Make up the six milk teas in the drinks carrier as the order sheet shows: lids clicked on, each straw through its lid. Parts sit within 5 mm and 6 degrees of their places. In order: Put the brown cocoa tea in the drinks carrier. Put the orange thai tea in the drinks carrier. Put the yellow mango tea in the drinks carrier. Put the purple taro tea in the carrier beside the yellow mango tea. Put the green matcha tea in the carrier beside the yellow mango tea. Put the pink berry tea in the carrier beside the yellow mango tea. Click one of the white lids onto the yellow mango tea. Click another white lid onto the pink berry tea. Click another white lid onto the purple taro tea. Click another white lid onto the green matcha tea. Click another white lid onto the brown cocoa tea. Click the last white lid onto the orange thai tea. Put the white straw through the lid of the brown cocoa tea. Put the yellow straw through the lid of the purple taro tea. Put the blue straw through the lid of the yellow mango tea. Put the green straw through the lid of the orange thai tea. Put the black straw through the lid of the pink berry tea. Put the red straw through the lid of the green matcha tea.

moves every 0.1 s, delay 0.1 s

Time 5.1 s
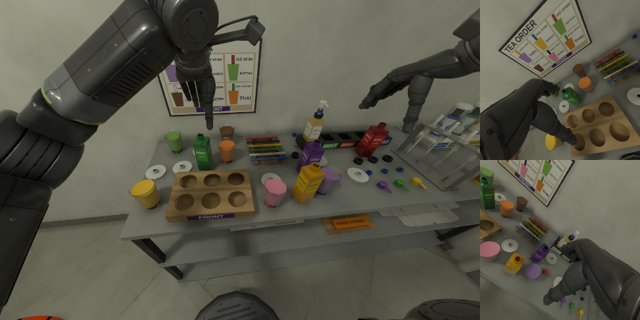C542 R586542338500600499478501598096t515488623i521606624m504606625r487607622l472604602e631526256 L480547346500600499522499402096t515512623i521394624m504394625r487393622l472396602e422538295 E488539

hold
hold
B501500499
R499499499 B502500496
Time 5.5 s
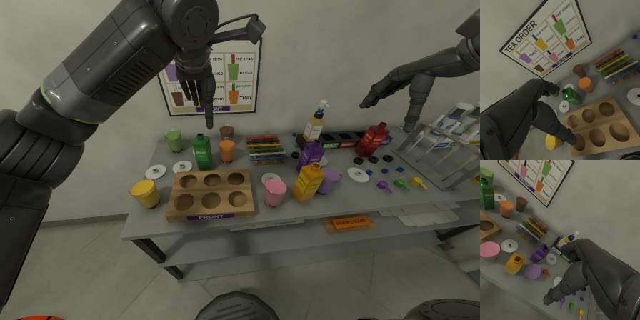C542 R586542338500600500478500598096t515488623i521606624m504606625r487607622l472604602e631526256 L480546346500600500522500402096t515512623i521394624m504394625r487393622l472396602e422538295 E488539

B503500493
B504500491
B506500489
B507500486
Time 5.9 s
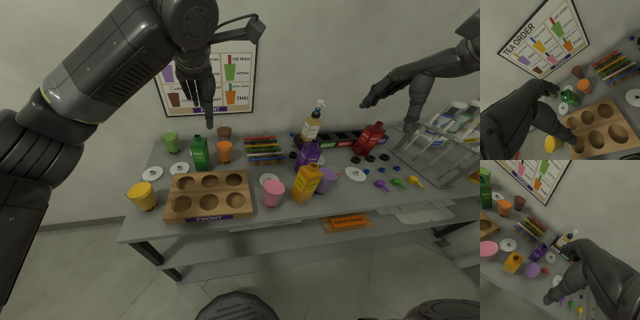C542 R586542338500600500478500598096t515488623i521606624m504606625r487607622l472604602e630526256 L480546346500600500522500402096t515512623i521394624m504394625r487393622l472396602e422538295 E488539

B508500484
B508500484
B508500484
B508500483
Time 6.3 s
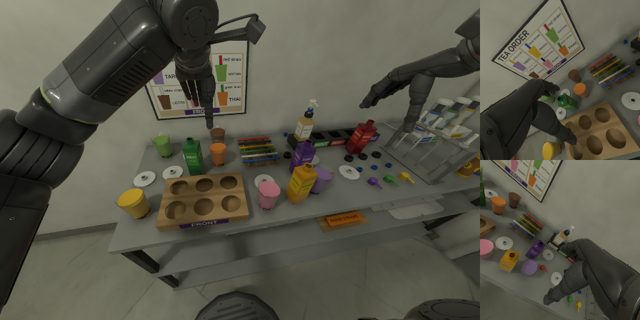C542 R586542338500600500478500598096t515488623i521606624m504606625r487607622l472604602e631526256 L480546346500600500522500402096t515512623i521394624m504394625r487393622l472396602e422538294 E488539

B509500483
B508500484
B507499486
B506499488
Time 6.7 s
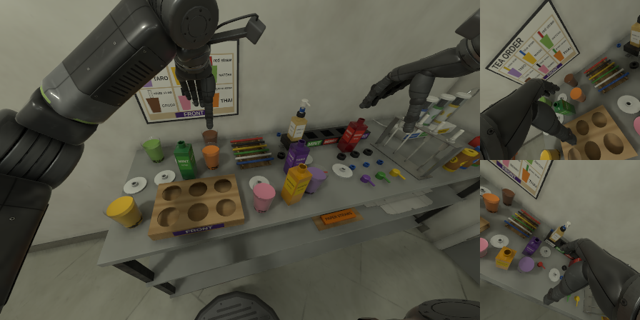C542 R586542338500600499478500598096t515488623i521606624m504606625r487607622l472604602e631526256 L480546346500600500522500402096t515512623i521394624m504394625r487393622l472396602e422538294 E488539

B505500490
B504500492
B502500495
hold
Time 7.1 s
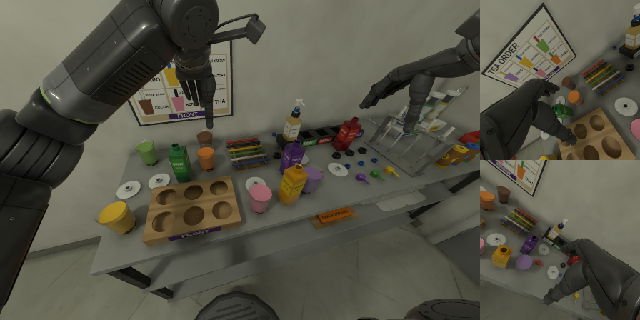C542 R586542338500600500478500598096t515488623i521606624m504606625r487607622l472604602e630526256 L480546346500600500522500402096t515512623i521394624m504394625r487393622l472396602e422538295 E488539

hold
hold
hold
hold
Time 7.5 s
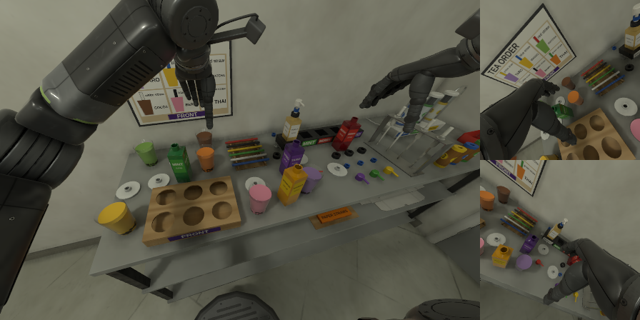C542 R586542338500600500478500598096t515488623i521606624m504606625r487607622l472604602e631526256 L480546346500600500522500402096t515512623i521394624m504394625r487393622l472396602e422538295 E488539

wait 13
B500496495
B500486481
B499473463
B499463449
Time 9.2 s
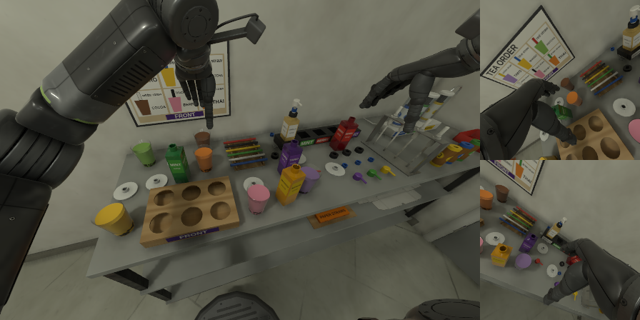C542 R586541338500600500478501598096t515488623i521606624m504606625r487607622l472604602e633526256 L481546346501600500522499402096t515512623i521394624m504394625r487393622l472396602e424538295 E488539

B499460444
B499463449
B499473463
B499488483
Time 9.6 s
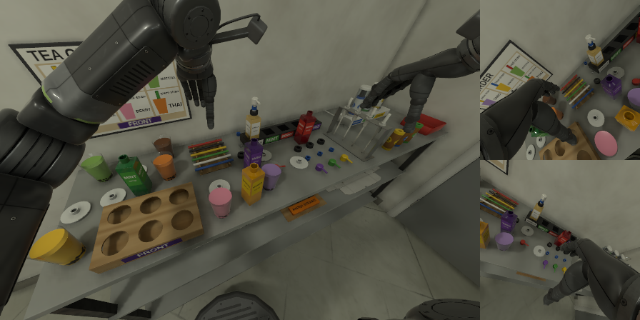C543 R586543338499600499478500598096t515488623i521606624m504606625r487607622l472604602e629527255 L481546345500600499522499402096t515512623i521394624m504394625r487393622l472396602e421538294 E488539

hold
hold
hold
hold
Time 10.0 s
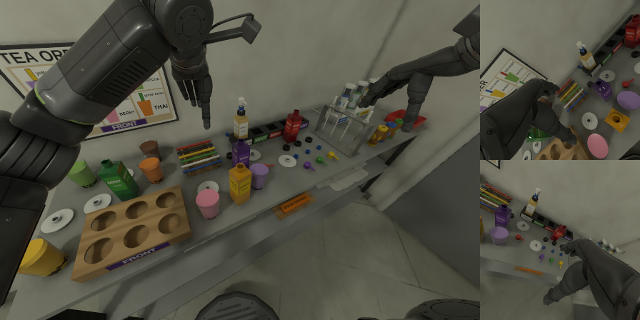C542 R585541338500600500478500598096t515488623i521606624m504606625r487607622l472604602e631525256 L479546345501600500522500402096t515512623i521394624m504394625r487393622l472396602e421538295 E488539

hold
hold
hold
hold
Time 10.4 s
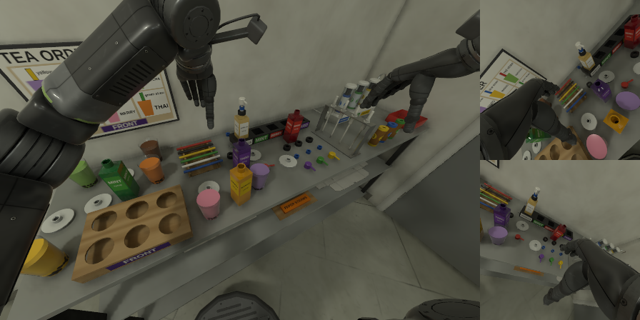C542 R586542338499600499478500598096t515488623i521606624m504606625r487607622l472604602e630527256 L481546346500600500522500402096t515512623i521394624m504394625r487393622l472396602e422538295 E488539

hold
hold
E507502
E529508
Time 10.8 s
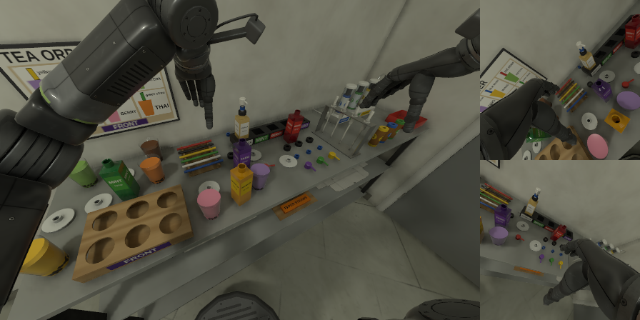C542 R586542338500600500478500598096t515488623i521606624m504606625r487607622l472604602e631526256 L480546346500600500522500402096t515512623i521394624m504394625r487393622l472396602e423538295 E488539

E558516
E579522
E580523
E559517
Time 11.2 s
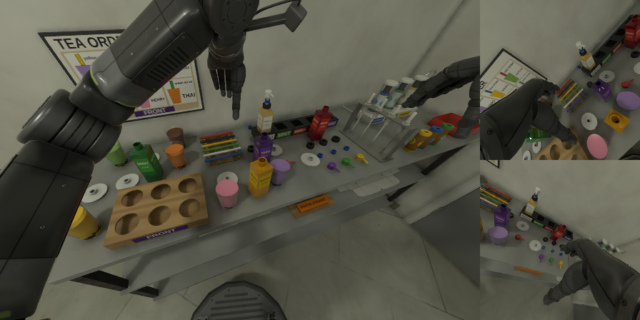C545 R605541321500600500496500600096t515488623i521606624m504606625r487607622l472604602e633525232 L502545348500600500503500400096t515512623i521394624m504394625r487393622l472396602e436537309 E498542

hold
hold
hold
hold
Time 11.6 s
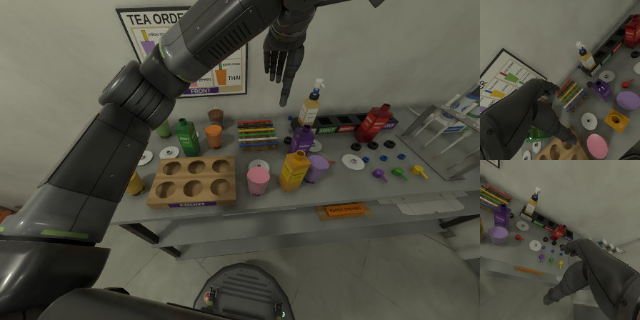C549 R620540300500600500516500599096t515488623i521606624m504606625r487607622l472604602e631524207 L525544346500600500484500401096t515512623i521394624m504394625r487393622l472396602e453536321 E510545

hold
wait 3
Li501500500m501500500r500516501l500505502
Li502500500r500544493l502529507
Li502500500m502500500r502561465l506557491
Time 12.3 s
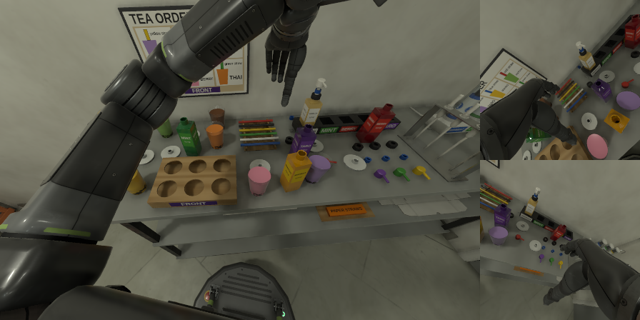C549 R621540299500600500517500599096t515488623i521606624m504606625r487607622l472604602e631524206 L526544346500600500483500401096t515512623i522395624m505394625r487404623l472400604e453536321 E510545

Lr503546448l507557463
Lr502518458l504531455
Lr501503482l501507469
Ll500500490
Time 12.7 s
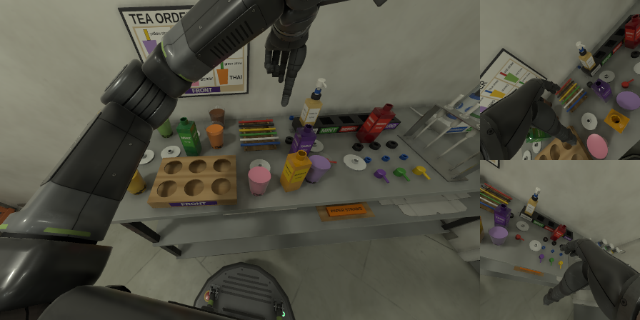C549 R621540299500600500517500599096t515488623i521606624m504606625r487607622l472604602e631524206 L526544346500600500483500401096t515512623i523394624m506394625r490459571l478462567e453536321 E510545

L498499500t500499500i500503501m500502500r500500496l501500495
L494502505500501501500t500498501i500504501m500501500r500500496e494497500
L489507512501502502500e485493500
L481513523502503504500t500498501i501501500m500503500e477492500
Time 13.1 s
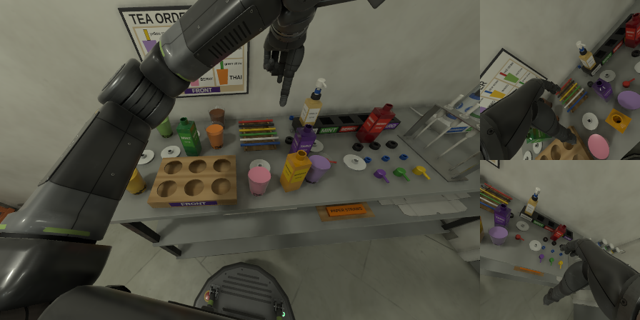C549 R621540299500600500517500599096t515488623i521606624m504606625r487607622l472604602e631524206 L526545347499600500482499402096t515511623i523397625m506395625r490460567l479461560e452535321 E510545

L475518531502504505500e472497500
L471521536502505506500i500499500m500502500
L470522538503505507500
L470523538503505507500
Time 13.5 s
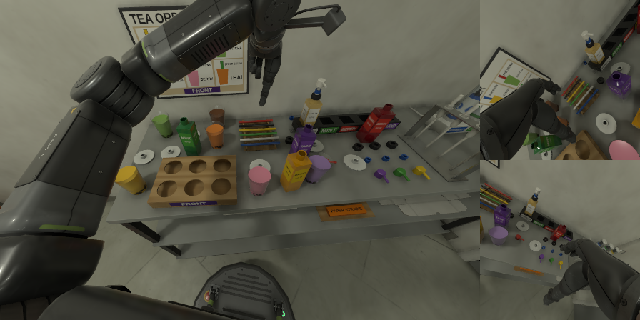C549 R621540299500600500517500599096t515488623i521606624m504606625r487607622l472604602e631524205 L515553360491600503476501403096t515509624i524397625m506398625r490460566l479461559e442534322 E510545

L470522538503505507500
L470523537503506507500
L470522537503506507500
L470522537503505506500
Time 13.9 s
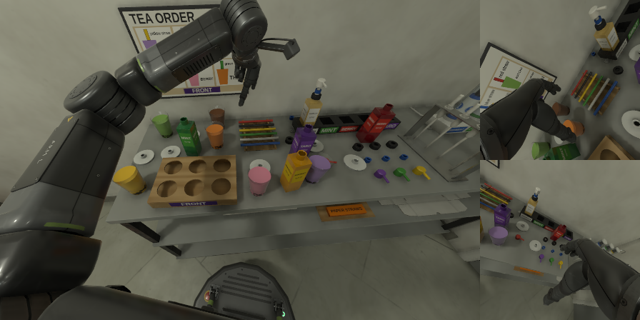C549 R621540299500600500517500599096t515488623i521606624m504606625r487607622l472604602e631524205 L503562376481598508468501405096t515509624i523397625m506398625r490460566l479461559e435540322 E510545

L470522538503505506500
L470523537503505507500
L470522537503505507500
L470523537503505506500
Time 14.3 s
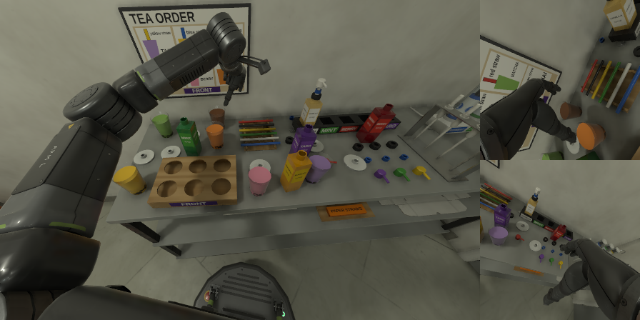C549 R621540299500600500517500599096t515488623i521606624m504606625r487607622l472604602e631524205 L491572392473595512462501408096t515509624i523397625m506398625r490460566l479461559e431545322 E510545

L470523537503506506500
L471524536504506506500
L471525536504505507500
L475530532503504506500
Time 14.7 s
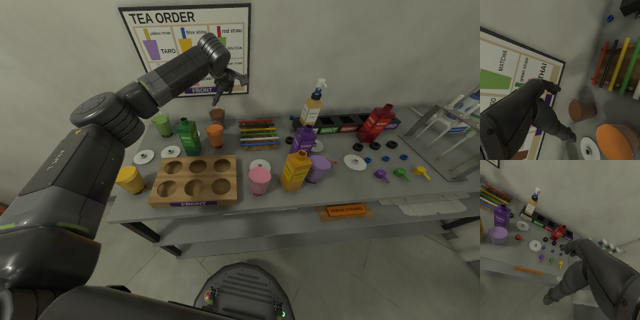C549 R621540299500600500517500599096t515488623i521606624m504606625r487607622l472604602e631524205 L479582408465592518454501411096t515509624i523397625m506398625r490460566l479461559e430549322 E510545

L479535526502504505500
L487533516
L494526506501501501500
L498515500
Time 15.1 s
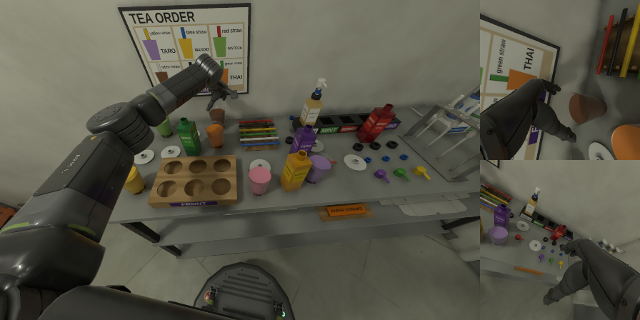C549 R621540299500600500517500599096t515488623i521606624m504606625r487607622l472604602e631524205 L471594417461589521451499413096t515509624i523397625m506398625r490460566l479461559e433555322 E510545

L499505499
hold
hold
hold
hold
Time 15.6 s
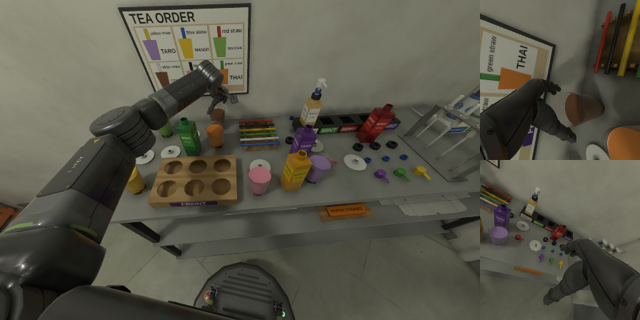C549 R621540299500600500517500599096t515488623i521606624m504606625r487607622l472604602e631525205 L471598417460589522450500413096t515509624i523397625m506398625r490460566l479461559e433557322 E510545

hold
L498498498
hold
hold
hold
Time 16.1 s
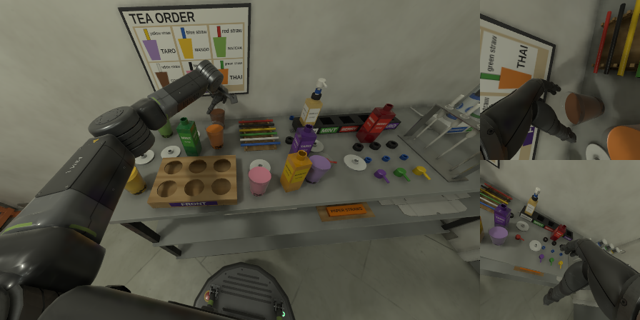C549 R621540299500600500517500599096t515488623i521606624m504606625r487607622l472604602e631524205 L471598417461589522450500413096t515509624i523397625m506398625r490460566l479461559e433557322 E510545

L500504500
L501510500501501500500
L500513500
L499512500
L498511499
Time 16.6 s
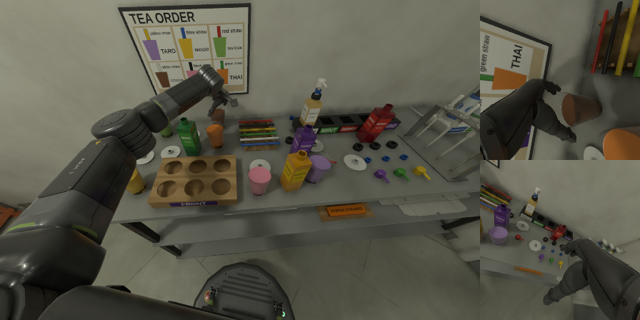C549 R621540299500600500517500599096t515488623i521606624m504606625r487607622l472604602e631524205 L472601417461589523450500414096t515509624i523397625m506398625r490460566l479461559e433559322 E510545

L499511499
L499507499
hold
hold
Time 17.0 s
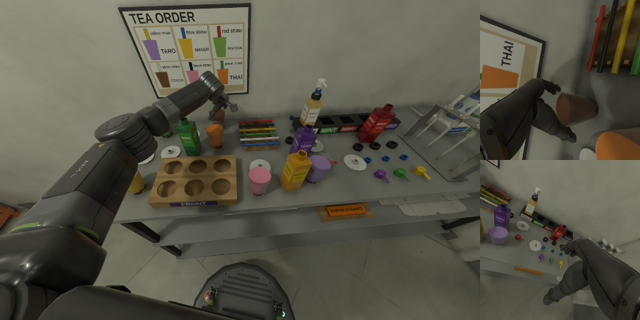C549 R621540299500600500517500599096t515488623i521606624m504606625r487607622l472604602e631524205 L471606418461589523450500414096t515509624i523397625m506398625r490460566l479461559e433561321 E510545

hold
Lt500494500i500505500m500505500
hold
Lt500495500i500504500m500505500
Lt500495500i500504500m500505500
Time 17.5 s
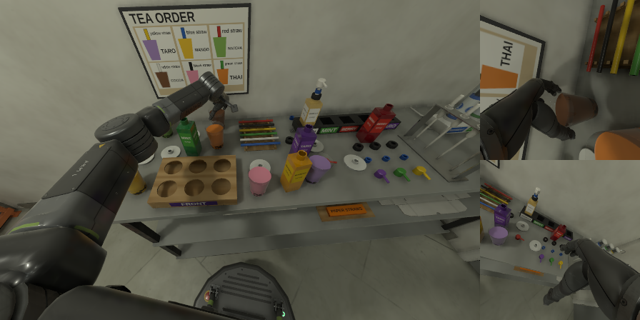C549 R621540299500600500517500599096t515488623i521606624m504606625r487607622l472604602e631524205 L471606417461589523450500414087t515504624i523402626m506401625r490460566l479461559e433561321 E510545

Lt500494500i500505500m500505500
Lt500494500m500505500
Lt500494500i500504500m500505500
Lt500499500i500505500m500505500
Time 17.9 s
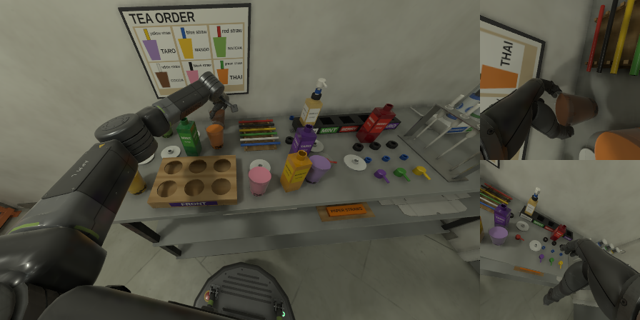C549 R621540299500600500517500599096t515488623i521606624m504606625r487607622l472604602e631524205 L471606417461589523450500414075t515498624i523408625m506408625r490460566l479461559e433561321 E510545

Lm500501500
Lt499499500i501500500
Lt500492500i500501500m500502500r500500499
Lt500486500i500504500m500505499r500500497l500500498
Lt501483500i499507500m500508499l501500497
Lr500500497
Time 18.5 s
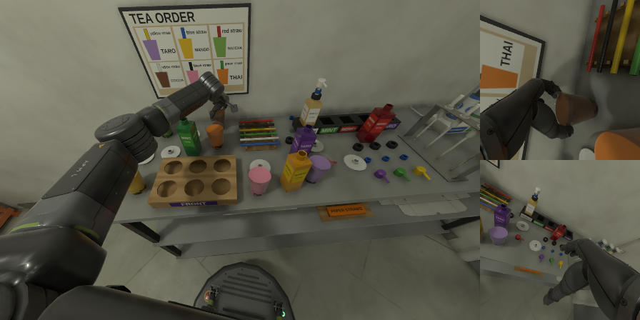C549 R621540299500600500517500599096t515488623i521606624m504606625r487607622l472604602e631524205 L471606417461589523450500414072t515496624i524410625m506409625r490460566l479461559e433561321 E510545

L499492499t501484500i499509501m500509500r500500497l501499497
L499481499r500500497e499488501
L498466496500502500500i500509500r500500497l500500498e492482500
L496451489500504500500t499484500r500500497l500500498e484479499
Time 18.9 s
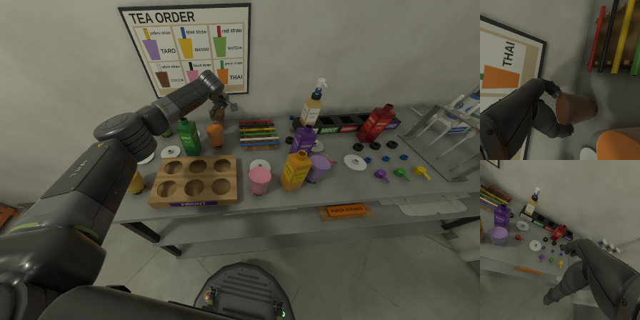C549 R621540299500600500517501599096t515488623i521606624m504606625r487607622l472604602e631525205 L471604417461589523450500414070t516495624i524411626m506410626r490460561l480461555e433560321 E510545

L493445481500507499500e473479496
L491442476500510499500e469479493
L489446472500512500500i499508500m500508499r500499498l500499498e467480491
L488449469500513500500e467482489
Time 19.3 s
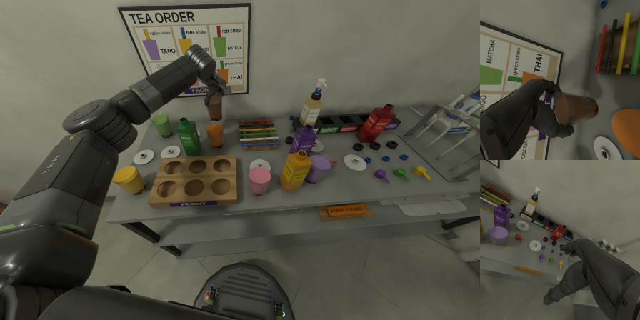C549 R621540299500600500517500599096t515488623i521606624m504606625r487607622l472604602e631525205 L470584411463589527442500419070t516495625i524411625m506410626r491460559l479461553e423552320 E510545

L487453464500515500500e465485486
L485456460499518500500r499499499l500499499e464488483
L483461455499519500500e461491479
L482467452499520500500
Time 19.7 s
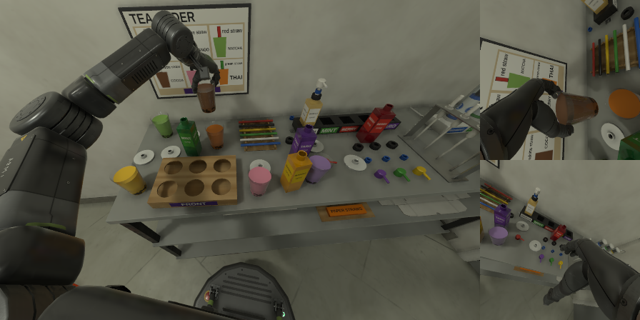C549 R621540299500600500517500599096t515488623i521606624m504606625r487607622l472604602e631525205 L465565398469589534426500433070t516495625i524411625m506410626r490459557l479459551e409546314 E510545

L480474450500520500500r500498499l500499500
L479480448500520500500
L477489447499520500500
L476495445499519500500
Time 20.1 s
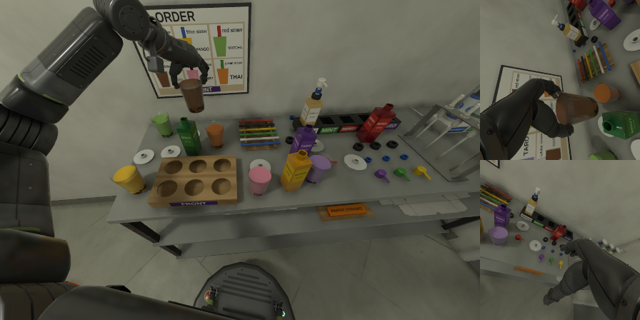C549 R621539299500600500517500599096t515488623i521606624m504606625r487607622l472604602e631524205 L458554378479588542410500456070t516495625i524411625m506410626r490458556l478458551e393544304 E510545

L475502445499518499500e462506459
L475507445499517499500
L475511446499516500500
L476515448499515500500
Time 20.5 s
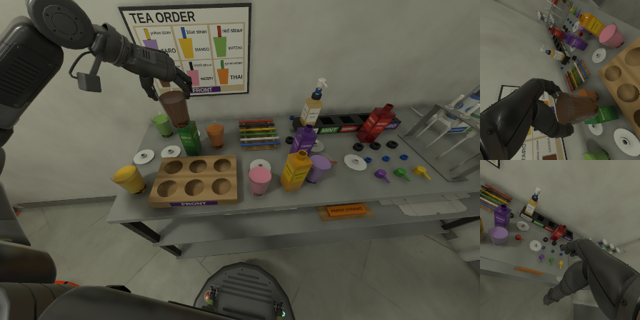C549 R621540299500600500517500599096t515488623i521606624m504606625r487607622l472604602e631524205 L449555357491589546402500480070t516495625i524411625m506410626r490457556l478458551e378547288 E510545

L477519450499514500500
L478524451499513500500
L480530456499512500500
L483538461499511499500
